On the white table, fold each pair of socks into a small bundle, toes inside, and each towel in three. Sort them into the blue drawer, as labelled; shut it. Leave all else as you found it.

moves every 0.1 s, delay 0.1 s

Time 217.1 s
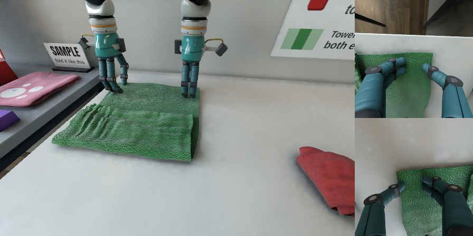C540 R513553349500600500483500401034t500474646i512524646m488525646e554482289 L458552355500600500517500598034t500526645i512475646m488475646e429478288 E500540

Rt500506498i500496499m500495499
Ri500496500m500496500
Rt500503499i500498500 Lt500499500i500501500m500502500
Rt500500501 Lt500495499i500504499m500504499
Rt500499501i500500501m500500501 Lt500493499i500505499m500505499
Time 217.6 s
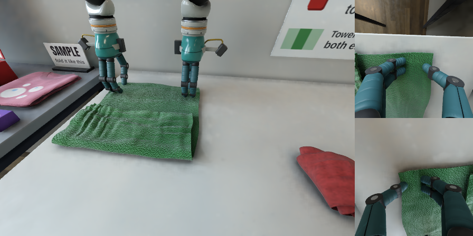C540 R513553349500600500483500401026t500479644i512522645m488522646e554482289 L458552355500600500517500598034t500526645i512476646m488476646e429478288 E500540

Rt500498501 Lm500505499
Lt500498500m500503500
hold
Rt500504499i500496499m500496499 Lt500495499i500505499m500505499
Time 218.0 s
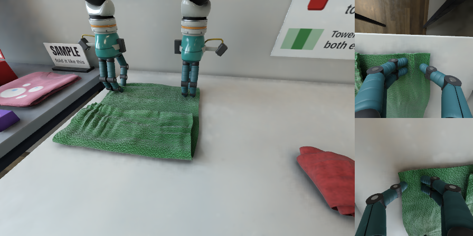C540 R513553349500600500483500401027t500478645i512522646m488522646e554481289 L458552355500600500517500598024t500521644i512480645m488480645e429478288 E500540

R500503500t500512496i500490497m500490497 L499502500t500487495i500511497m500511497
R500502499t500520492i500484495m500484494 L499503499t500480492i500516495m500517495
R500502498t500520491i500484494m500483494 L499502498t500482492i500515495m500515495
R500502497t500515494i500487496m500487496 L499501497t500488495i500511497m500512496
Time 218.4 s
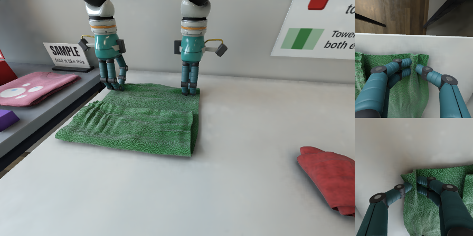C540 R513553348500600500483500401001t500492640i512510642m488511642e556482289 L458553354500600500517500598002t500509640i512490642m488490643e427478287 E500540

R500501497i500490497m500489497 Lt500488495i500511497
R500502497t500512496 L500502497m500511496
R500503497t500513495i500490497m500489496 L500503497t500487495i500511496m500511496
R500503497t500513494i500489496m500488496 L499503497t500487494i500512495m500512495
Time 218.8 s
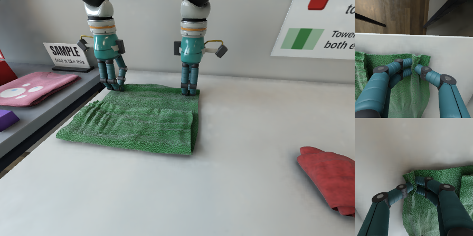C540 R512554347500600500483500401000t500492641i512509643m488510644e557482289 L458553353500600500518500598001t500508641i512491644m488490644e426478287 E500540

R500503497t500514493 L499504497
R500504497i500488495m500487495 L498504497t500486493m500513495
R500504496m500487495 L498503497
L499504497
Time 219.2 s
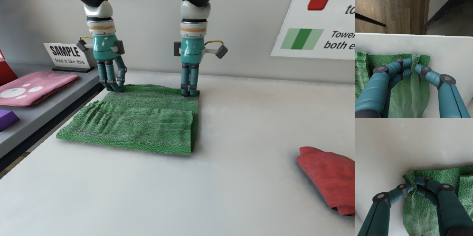C540 R512554346500600500483500401000t500492641i512508643m488509644e558482289 L457553352500600500517500598001t500509641i512491644m488491644e424478287 E500540

R500503498t500515493 Li500513495
L499503499
hold
Ri500488495 Lt500485493m500513495
R500502499m500486494
hold
Ri500487495
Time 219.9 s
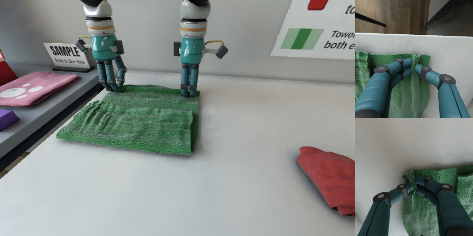C540 R512553346500600500483500401000t500492642i512508644m488509644e559482289 L457553352500600500517500598001t500509642i512491644m488491644e424478287 E500540

Rt500516492
hold
Li500513494
R500500500 L499501499
R500496499501500500500 L499497498500500500500
R500492498 L499493497501500500500m500514494
R500489497501500499500i500487494m500485494 L499490497t500484492i500514494
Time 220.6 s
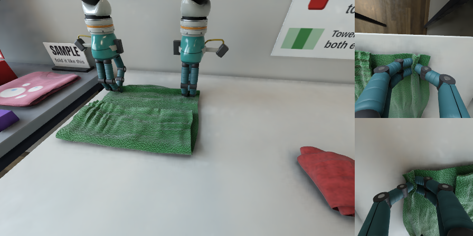C540 R512551345500600501483501401000t500492642i512508645m488510645e561481289 L457551351500600501517499598001t500509642i512491644m488491645e422476286 E500540

R500488496501501499500 L499489496501500500500
R500490495501500500500 L499489496501500500500
R499490495501500500500t500517491i500486494 L499489495502500499500
R499489494502500499500 L499489494502500499500
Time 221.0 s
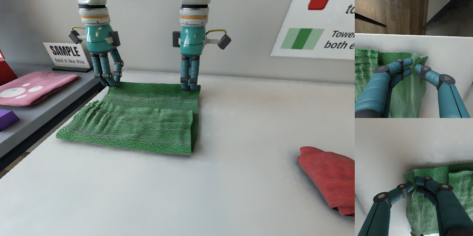C540 R512546343501600503483503402000t500492643i512508645m488509645e564479290 L457546349500600503517497598001t500509642i512491645m488491645e417473285 E500540

R499488492502500499500 L498489492502500499500
R499487489503500499500m500485493 L498487490503500500500
R498487488504500500500 L498487488504500500500
R498488486504500500500 L498488486504500499500
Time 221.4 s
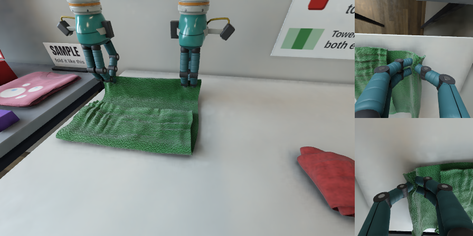C540 R511540338501600509483509402000t500492643i512508645m488509645e569476290 L456540344501600509517491598001t500509642i512491645m488491645e409469282 E500540

R498490484504500499500 L497490484504500498500
R497491483505500499500 L496492483504500499500
R497493481505500499500 L496494481505500499500
R497496479505500499500 L497495480506500499500
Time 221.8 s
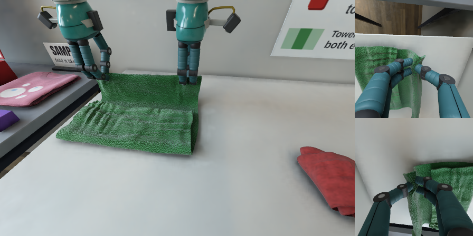C540 R510536332502599516483516403000t500492643i512508645m488509645e575474289 L455536338503599515517484597001t500509642i512491645m488491645e400466277 E500540

R497498479506500498500 L496497479506500499500
R497499480506500498500e505496500 L496499479506500499500
R496502480506500499500e503497500 L496503480505500499500
R496506481505500499500 L497506481505500499500i500514494
